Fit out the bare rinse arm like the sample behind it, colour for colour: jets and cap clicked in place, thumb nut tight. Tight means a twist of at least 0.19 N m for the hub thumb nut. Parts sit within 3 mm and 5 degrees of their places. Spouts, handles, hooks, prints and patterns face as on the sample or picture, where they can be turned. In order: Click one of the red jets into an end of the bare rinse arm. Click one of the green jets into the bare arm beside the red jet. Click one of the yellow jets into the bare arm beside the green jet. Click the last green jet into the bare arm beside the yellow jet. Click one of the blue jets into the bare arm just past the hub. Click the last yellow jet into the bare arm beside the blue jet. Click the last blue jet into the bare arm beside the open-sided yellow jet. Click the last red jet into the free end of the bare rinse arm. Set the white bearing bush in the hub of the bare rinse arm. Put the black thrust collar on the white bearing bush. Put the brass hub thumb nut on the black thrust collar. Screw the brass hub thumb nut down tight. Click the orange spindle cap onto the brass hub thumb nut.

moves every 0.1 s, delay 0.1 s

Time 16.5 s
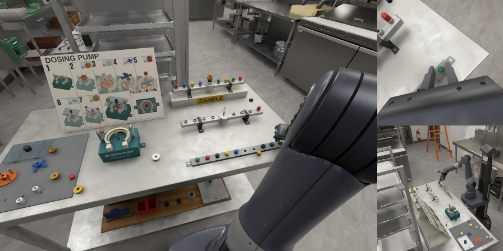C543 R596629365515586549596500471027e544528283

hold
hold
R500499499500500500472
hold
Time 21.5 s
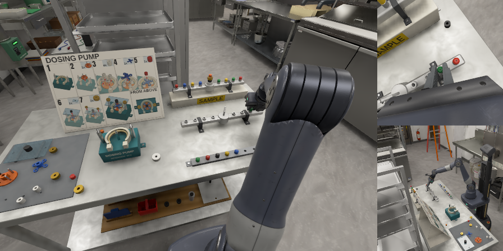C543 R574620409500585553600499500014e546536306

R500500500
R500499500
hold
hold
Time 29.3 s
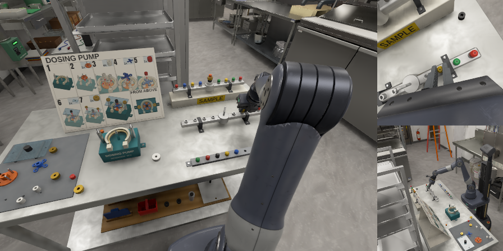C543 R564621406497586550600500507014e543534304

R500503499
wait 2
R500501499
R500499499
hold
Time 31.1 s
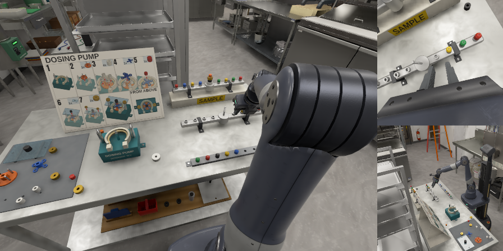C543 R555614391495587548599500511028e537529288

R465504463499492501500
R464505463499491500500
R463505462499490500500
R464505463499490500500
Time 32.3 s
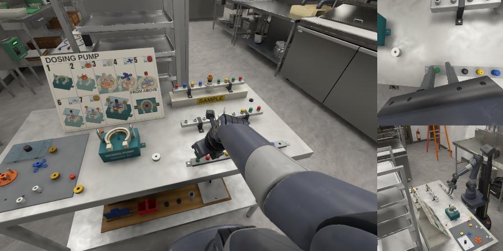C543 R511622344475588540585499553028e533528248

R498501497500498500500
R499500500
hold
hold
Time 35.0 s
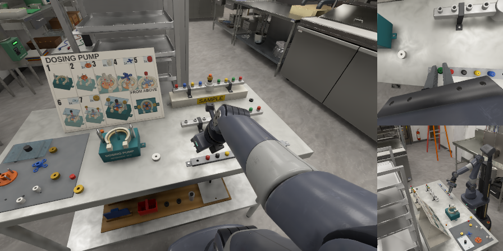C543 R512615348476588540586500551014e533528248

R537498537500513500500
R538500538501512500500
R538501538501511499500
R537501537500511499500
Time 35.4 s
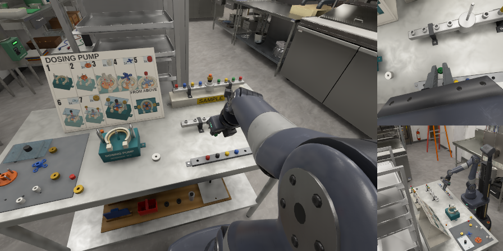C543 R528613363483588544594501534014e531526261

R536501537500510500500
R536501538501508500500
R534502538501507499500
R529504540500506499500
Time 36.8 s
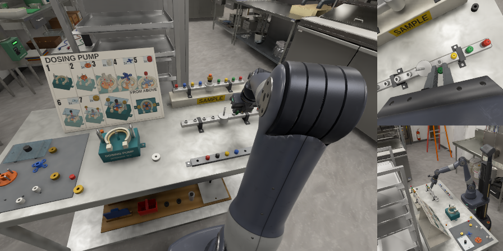C543 R554616398493588546599501514014e539531296

R500499499
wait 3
R499500506
R498501513
R498503514
R498506510501501499500
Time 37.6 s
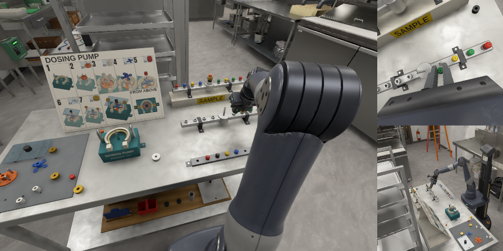C543 R554617401493588546599501514014e539532298

R499506505
R500505501500500500500
R500505500
R500506499
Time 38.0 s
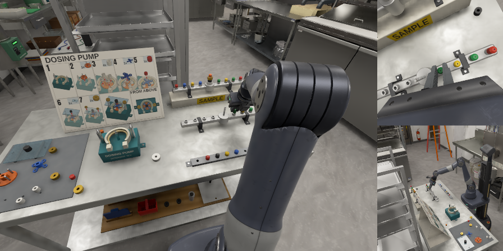C543 R553619404494588547599500513014e539533301

R500508499
R500509499
R500512499
R500513499
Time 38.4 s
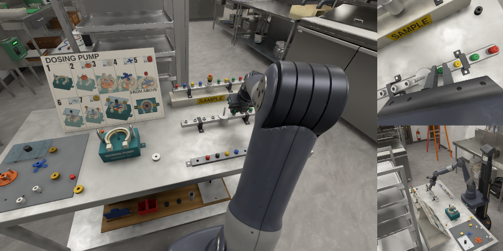C543 R553620404494588548599500513014e539533302

R500510499
R500506499
R500502499
R500500499
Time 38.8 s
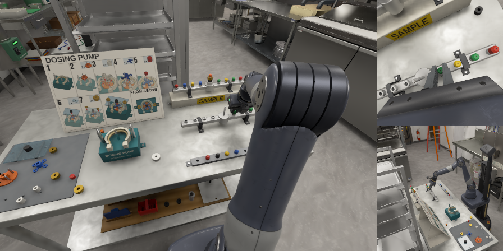C543 R553621404494588548599500513014e539533302

R500499499
hold
hold
hold
R500498499500500500514
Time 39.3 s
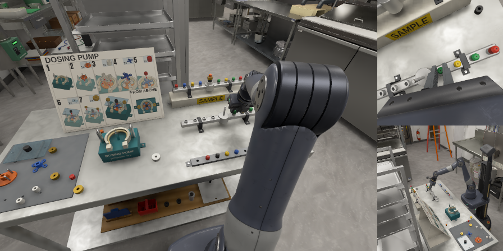C543 R553621404494588547599500513014e539533302

hold
hold
hold
R501499499
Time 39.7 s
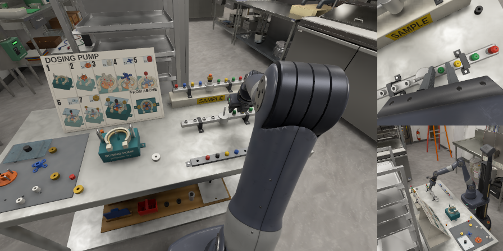C543 R553620404494588547599500513028e539533301

R503492492500501500500
R507486484500502500500
R516486472500505500500
R526491462500507500500
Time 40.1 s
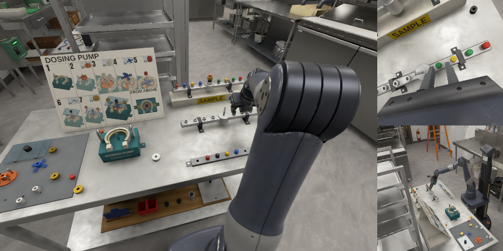C543 R556616399495588547599500511028e539531298

R531499458501509500500
R534506459501510500500
R534510460500511500500
R535511459500511500500
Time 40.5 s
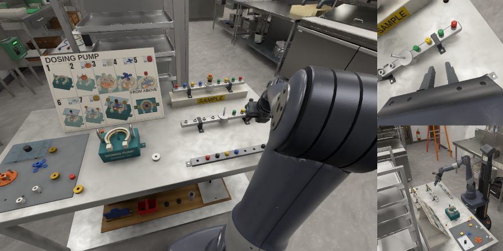C543 R570617381502587549600500497028e538528285

R532512460501511500500
R530511463501511500500
R522509472500509499500
R514506482499506499500
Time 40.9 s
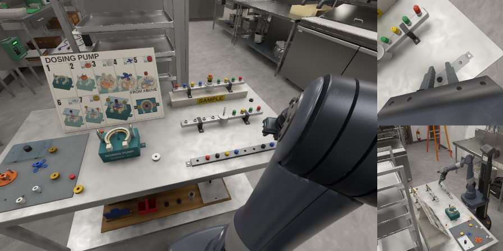C543 R583622365509587549598501481028e537527277

R507503491
R504501496500501500500
hold
hold
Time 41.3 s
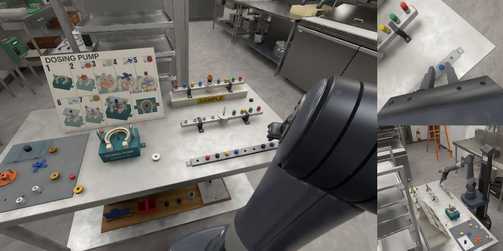C543 R586623361512587548597500477028e537527275

hold
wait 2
R500500501
hold
hold
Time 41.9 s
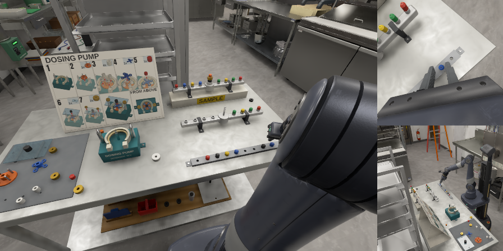C543 R586623361512587548597500477028e537527276

R500500500
hold
R500501500
R500508502
R501515504
R501517504
R501514502
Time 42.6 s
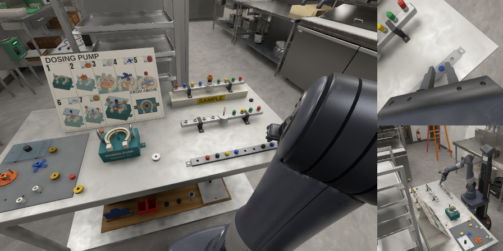C543 R586626362512587548597500477028e539527278

R500508500
hold
R500500500
R500500500500500500472
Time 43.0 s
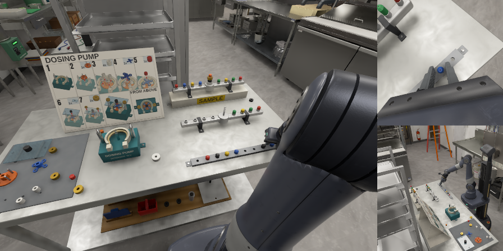C543 R586630363512587548597500477028e540527281

hold
hold
hold
hold
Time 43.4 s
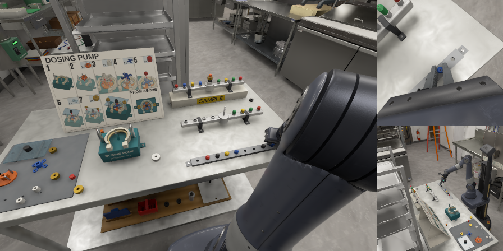C543 R586630363512587548597500477015e540527281

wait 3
R500489500
R499477500
R495466502500498500500
R488463505500496500500
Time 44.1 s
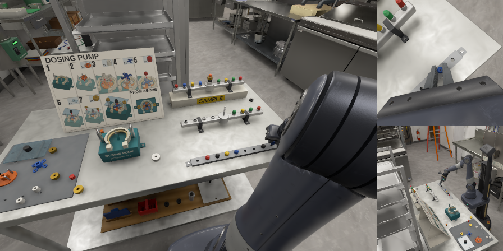C543 R586626363512587548597500477014e538527278

R474471511500493500500
R462484517500489500500
R454494520500486500500
R451498521500485501500
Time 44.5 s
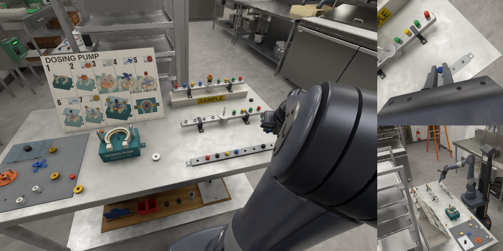C543 R576613367507587549599499487014e534526272

R449500522500485501500
R449501522500485501500
R450501522500486501500
R452501523501486501500
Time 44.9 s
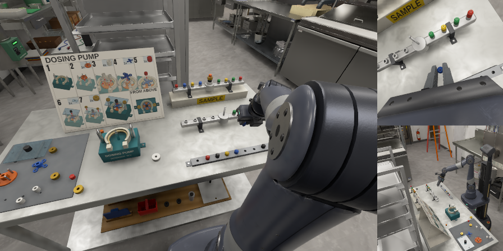C543 R554613377496587549600500510014e533526275

R456504525500487501500
R461506527500490500500
R473506522501493500500
R484505515501496501500
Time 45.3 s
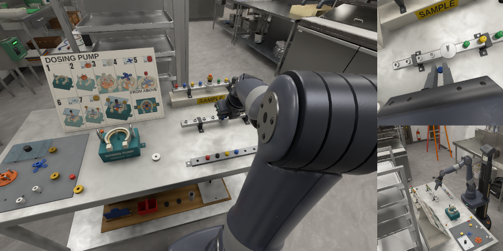C543 R534615387487587547596500528014e533527284

R493503509500498501500
R497501504500499500500
hold
hold
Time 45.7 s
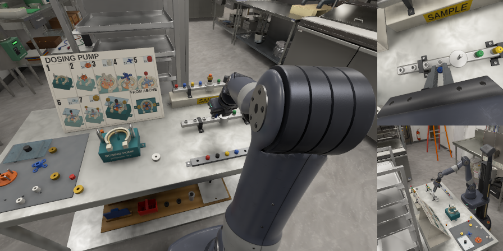C543 R530616392484587546595500532014e533528289

hold
hold
hold
R501499499
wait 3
R499501506
R497502512
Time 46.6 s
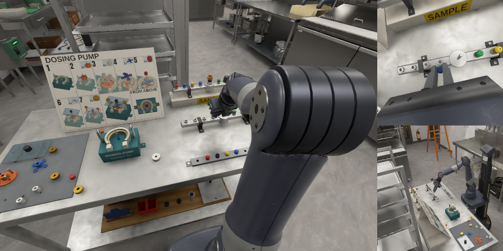C543 R530616392484587547595500532014e533528288

R496504513
R497505509
R499505505
R500506501
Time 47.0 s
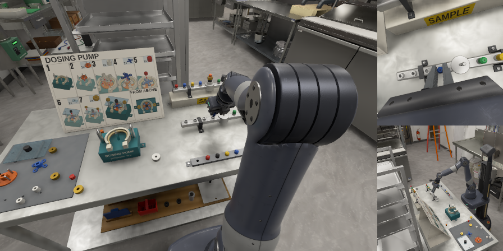C543 R528618396485587547595500532014e533530293

R500506499
R500506499
R501507500
R501509499
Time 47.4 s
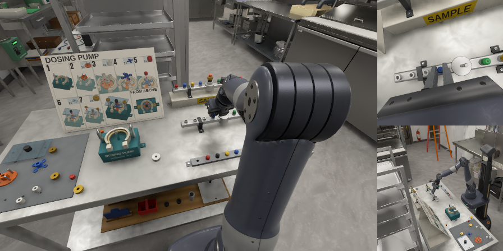C543 R528620397484587547595500532014e533530295

R501511499
R501512499
R501509499
R501505499
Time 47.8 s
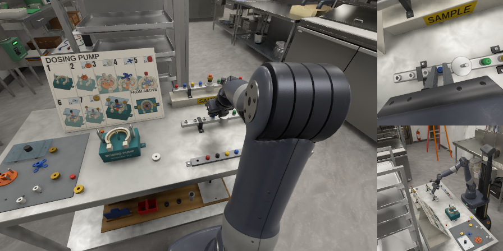C543 R528621398484586548595500532015e533530295

R501502499
R501499499
hold
hold
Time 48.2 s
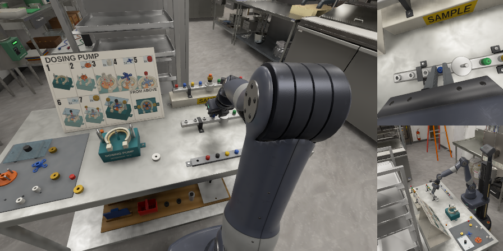C543 R528621397484587547595500532015e533530295

R501499499500500500513
hold
hold
hold
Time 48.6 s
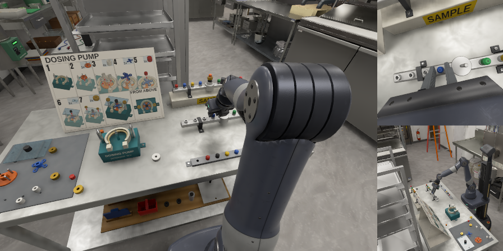C543 R528620397484587547595500532028e533530295

R500498499
R502492493
R504487484500501500500
R507487471
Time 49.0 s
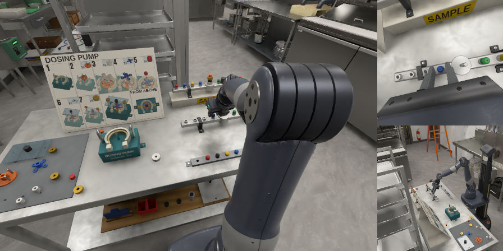C543 R528619396484587547595500532027e533530293

R509490460499502500500
R510498454499502500500
R510506451499502500500
R509510451498503500500
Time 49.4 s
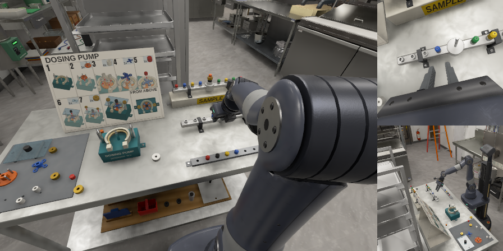C543 R532615380486587547596500529027e532527277

R509512452498503499500
R509512455498503499500
R508511460499503500500
R506508470499503500500
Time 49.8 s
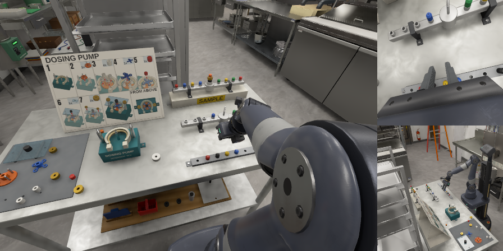C543 R536620359488588546597500525027e530526260

R505505481
R503503491
R501502497
R500501499
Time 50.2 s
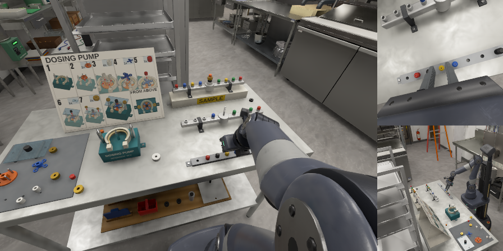C543 R538623350489588546597500522027e528527253

hold
R500500500500501500500
hold
R501499500500500500500
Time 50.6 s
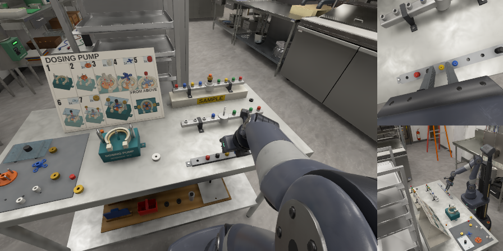C543 R538623349490588545598500522027e528527252

hold
hold
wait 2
R500501501
hold
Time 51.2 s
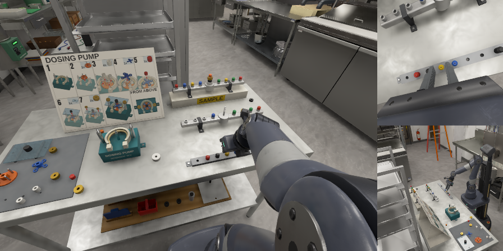C543 R538623349490588545598500522027e527527252

hold
hold
R499507502
R499514504
R499517504
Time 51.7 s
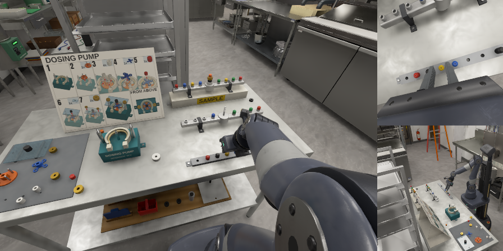C543 R538624350490588546598500522027e528527254

R500514503
R500509501
hold
hold
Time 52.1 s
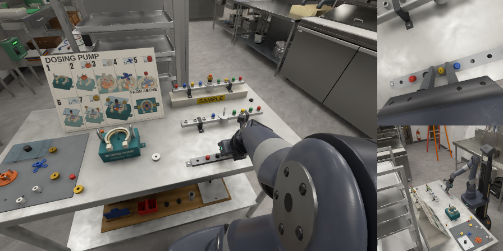C543 R538630351490588545598500522027e529526259

R500499500500500500472
hold
hold
hold
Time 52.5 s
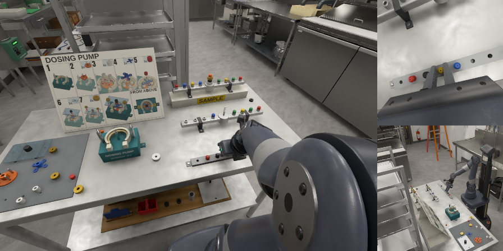C543 R538630351490588545598500522015e529526259

hold
hold
R501489500
R500476501
R497466505500499500500
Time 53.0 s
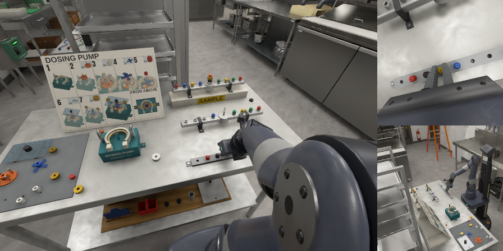C543 R538628351490588545598500522014e529527258

R494462513500497500500
R488472527500495500500
R482486540500493500500
R478495548500492500500
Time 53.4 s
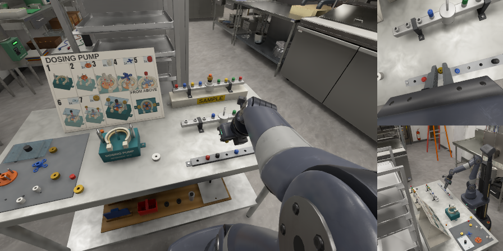C543 R535614357488588545597500526014e529527256

R477500550500493501500
R477504549500494501500
R480506544501495500500
R484506534501496500500
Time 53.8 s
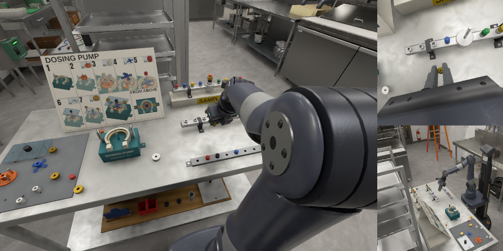C543 R525614378483589542593500536014e532526276

R490505522
R496502511501499501500
R499500504
R500500501
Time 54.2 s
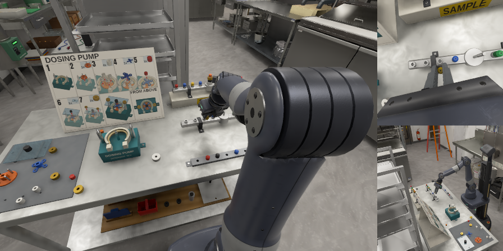C543 R520616389482589542592500539014e531528287

hold
hold
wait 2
R498501506
R496502512
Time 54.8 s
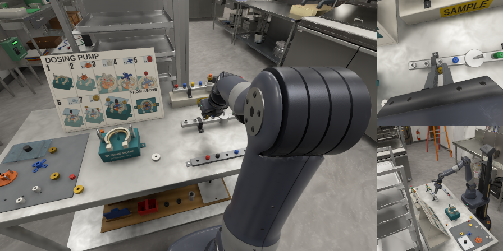C543 R520616389481588543592500540014e531528288

R495504512
R496506509
R498505505
R500505501
